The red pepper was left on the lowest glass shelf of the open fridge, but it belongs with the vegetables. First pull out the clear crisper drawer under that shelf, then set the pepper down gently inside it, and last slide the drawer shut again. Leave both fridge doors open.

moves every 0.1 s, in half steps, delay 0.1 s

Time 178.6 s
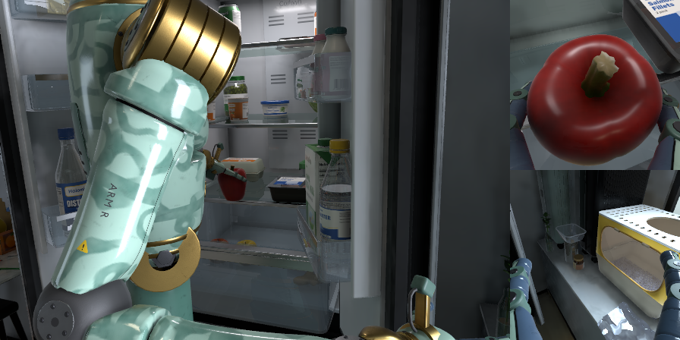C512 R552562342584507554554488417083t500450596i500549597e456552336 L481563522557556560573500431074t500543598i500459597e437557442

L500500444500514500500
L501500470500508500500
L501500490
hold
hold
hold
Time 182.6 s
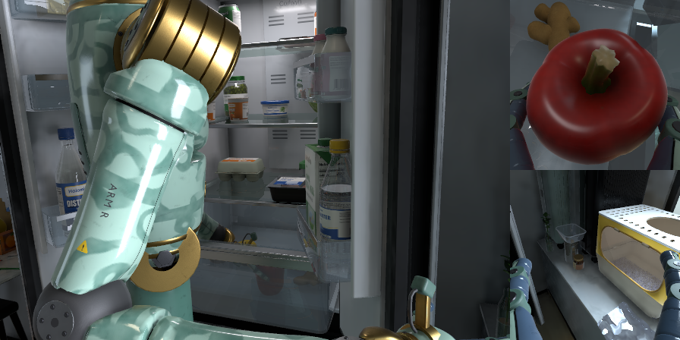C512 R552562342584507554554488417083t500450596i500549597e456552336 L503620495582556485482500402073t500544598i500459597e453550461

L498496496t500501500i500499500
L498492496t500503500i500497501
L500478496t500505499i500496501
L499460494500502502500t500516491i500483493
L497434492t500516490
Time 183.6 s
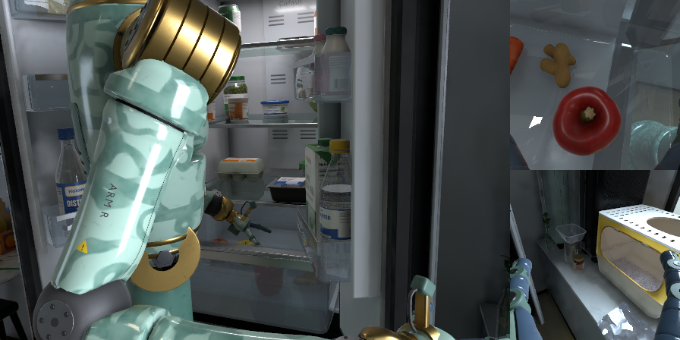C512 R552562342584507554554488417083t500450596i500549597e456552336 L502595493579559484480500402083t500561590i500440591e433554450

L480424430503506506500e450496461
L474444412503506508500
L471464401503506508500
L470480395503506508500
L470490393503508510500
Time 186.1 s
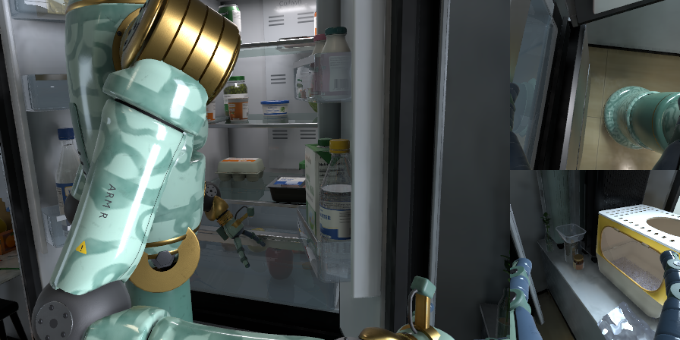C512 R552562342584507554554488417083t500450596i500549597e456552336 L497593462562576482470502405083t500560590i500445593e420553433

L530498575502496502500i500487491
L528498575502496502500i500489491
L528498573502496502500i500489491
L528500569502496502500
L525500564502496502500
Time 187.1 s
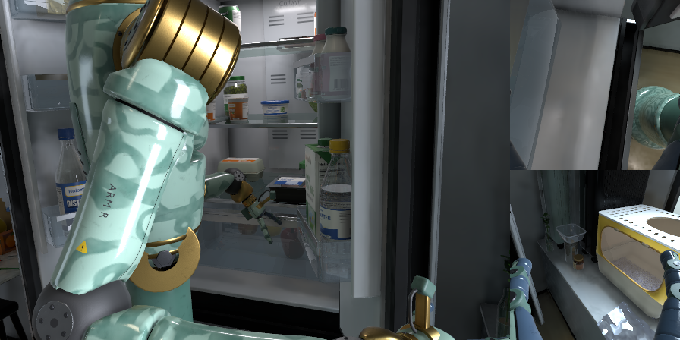C512 R552562342584507554554488417083t500450596i500549597e456552336 L509593493561579488475504403083t500560590i500443591e438553455

Li500486491
Li500483489
Li500481488
Li500479486
Li500478485
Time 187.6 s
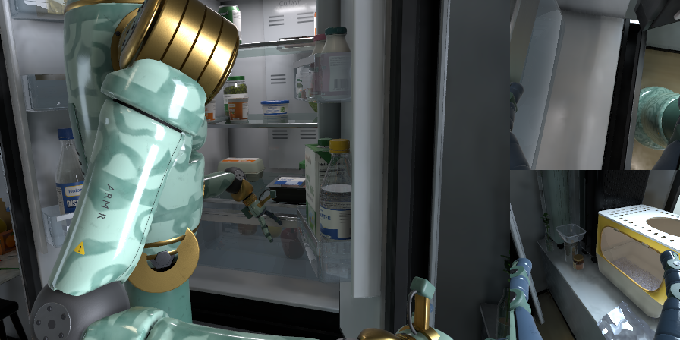C512 R551562342584507554554488417083t500450596i500549597e456552336 L509592494561578488475505403083t500560590i500448594e439552456

Li500477483
Li500477481
Li500476480
Li500475478
Li500474477
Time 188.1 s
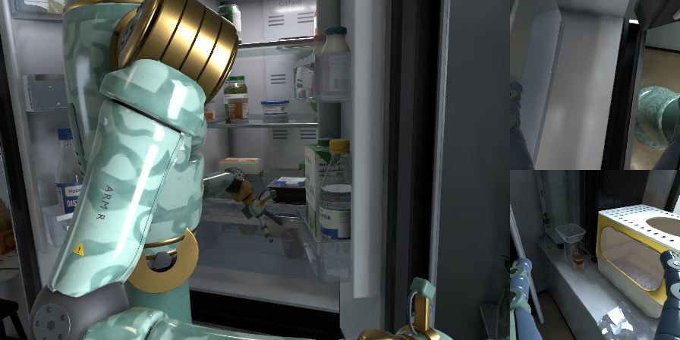C512 R551562341584507554554488417083t500450596i500549597e456552336 L509592494561579488475505403083t500560590i500447595e439552456

Li500474475
Li500473474
Li500472473
Li500473473
Li500474474
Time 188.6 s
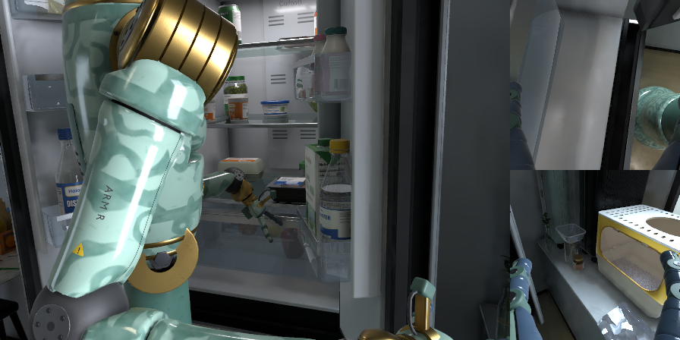C512 R551562341584507554554488417083t500450596i500549597e456552336 L509592494561579488475505403083t500560590i500446595e439552456

Li500474475
hold
Li500475476
Li500476476
Li500476477
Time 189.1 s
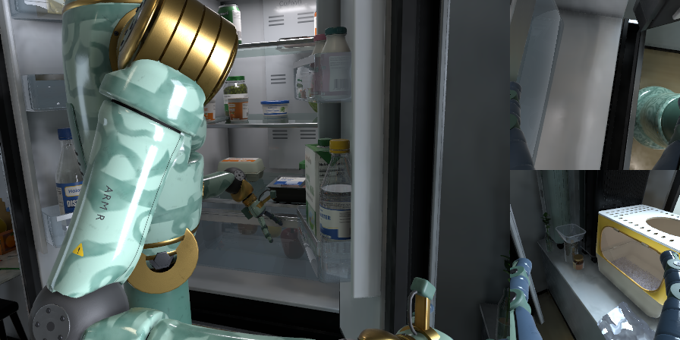C512 R551562341584507554554488417083t500450596i500549597e456552336 L509592493561579488475505403083t500560590i500446595e439552456

Li500477477
Li500477478
Li500478479
Li500478479
Li500479480
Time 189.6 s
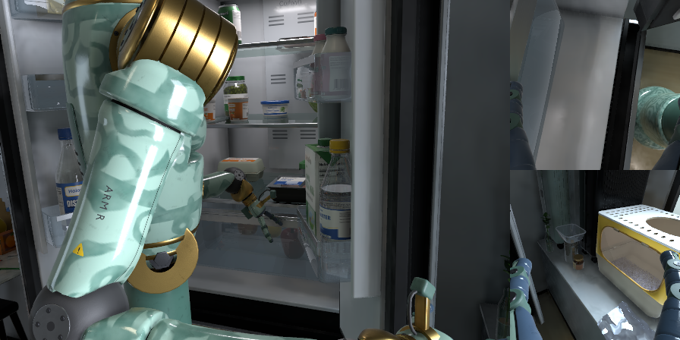C512 R551562341584507554554488417083t500450596i500549597e456552336 L509592494561579488475505403083t500560590i500447596e439552456

Li500480480
Li500481481
Li500482482
Li500483482
Li500484483
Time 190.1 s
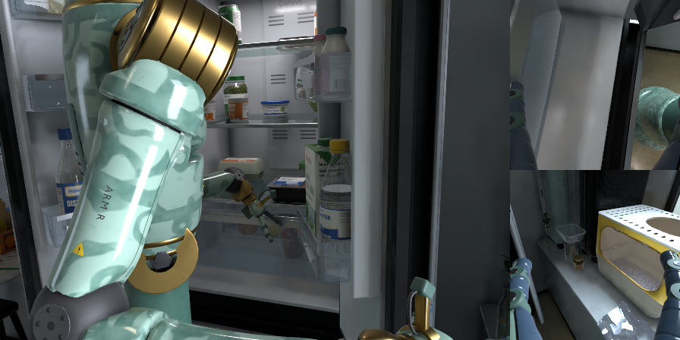C512 R551562342584507554554488417083t500450596i500549597e456552336 L509592494561578488475505403083t500560590i500448596e439552456

Li500484483
Li500483483
Li500483482
Li500483482
Li500483482
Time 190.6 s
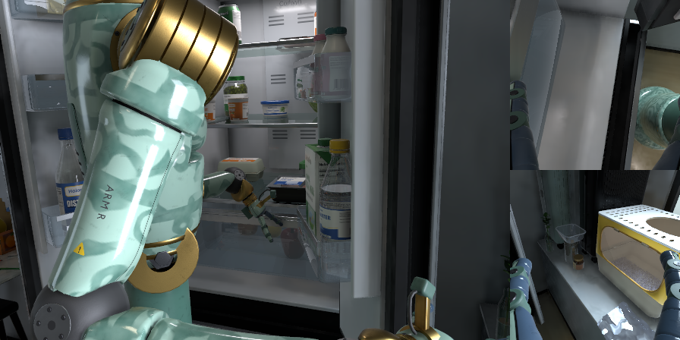C512 R552562342584507554554488417083t500450596i500549597e456552336 L509592494561579488475505403083t500560590i500449597e439552456

Li500483482
Li500483482
Li500483482
Li500483482
Li500483482
Li500483482
Li500483482
Li500483482
Li500483482
Li500483482
Li500483482
Li500483482
Li500483482
Li500483482
Li500483482
Li500483482
Li500483482
Li500483482
Li500483482
Li500483482
Li500483482
Li500483482
Li500483482
L502500500t500503498i500481480
L496498484t500505496i500479478e492506483
L488492463i500480478
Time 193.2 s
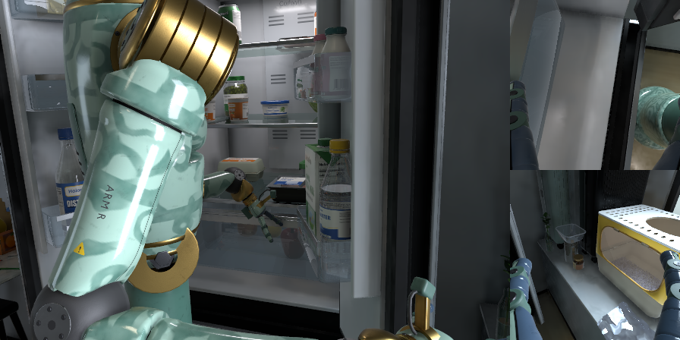C512 R552562342584507554554488417083t500450596i500549597e456552336 L509592494561579488475505403083t500561590i500447596e439552456

L478486442i500484481
L470484427i500495491
L469484423i500504502
L475486432i500506505
L480490450i500505503
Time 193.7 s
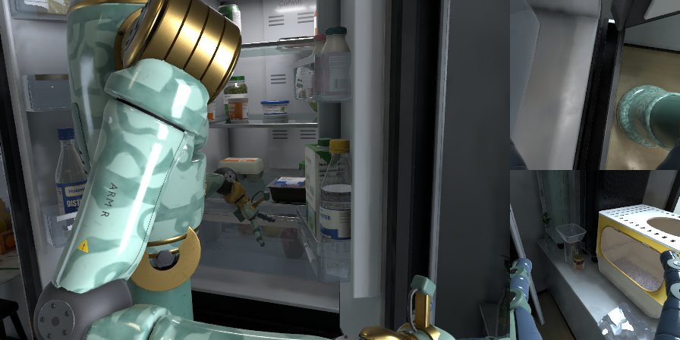C512 R552562342584507554554488417083t500450596i500549597e456551336 L504589479561579488475505403083t500565586i500430583e429554445

L486492467
L494496485
hold
Li500498497
hold
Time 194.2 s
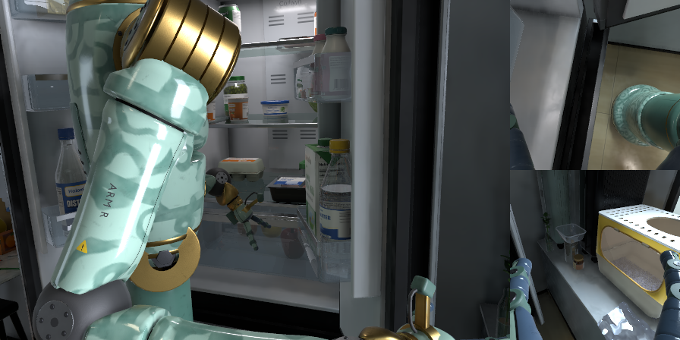C512 R552562342584507554554488417083t500450596i500549597e456551336 L501588471561579488475505403083t500565586i500437589e425554439

hold
hold
hold
hold
hold
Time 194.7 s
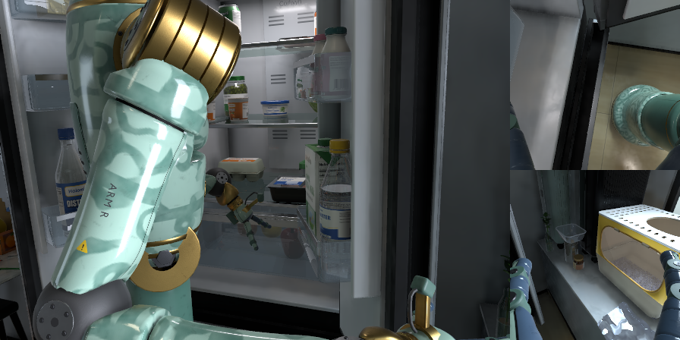C512 R552562342584507554554488417083t500450596i500549597e456551336 L501588472561579488475504403083t500565586i500438590e425554439

hold
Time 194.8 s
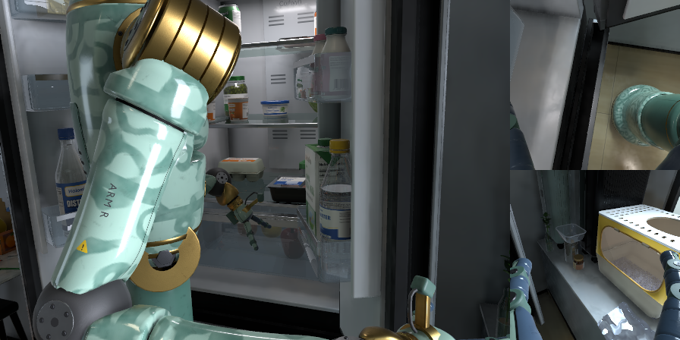C512 R552562342584507554554488417083t500450596i500549597e456551336 L501588472561579488475505403083t500565586i500438590e425554439

hold
hold
hold
hold
hold
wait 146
done
